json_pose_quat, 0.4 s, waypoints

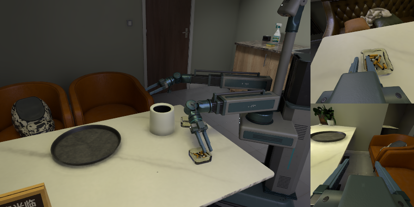R 784 59 98, 70 65 -30, 68 -74 0, 80. L 296 540 38, -51 66 -56, 79 61 0, 22. Camera 232 1427 666, 32 -85 -41, -94 -34 -1
{"right": {"position": [0.784, 0.059, 0.098], "rotation": [0.216, -0.751, -0.292, -0.551], "gripper": 0.080}, "left": {"position": [0.296, 0.540, 0.038], "rotation": [0.424, -0.391, -0.790, -0.207], "gripper": 0.022}}

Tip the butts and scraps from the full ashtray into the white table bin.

{"right": {"position": [0.784, 0.059, 0.099], "rotation": [0.216, -0.752, -0.292, -0.551]}, "left": {"position": [0.296, 0.541, 0.033], "rotation": [0.414, -0.394, -0.795, -0.202]}}
